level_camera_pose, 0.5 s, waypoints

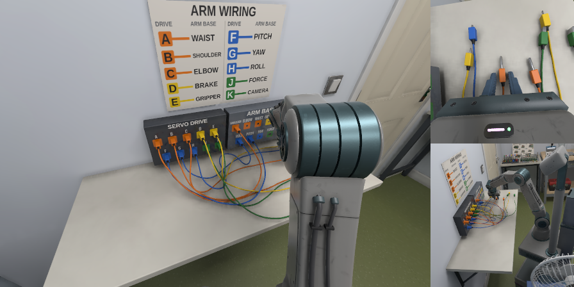R 327 446 533, 48 87 13, 28 -1 -96, 26. Base. Head 6 36. Camera 464, 0 58 81, 100 0 0
R582611383548587513528499404026 B500500500 E500500

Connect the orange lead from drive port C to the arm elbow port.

R582612383548587513528499404000
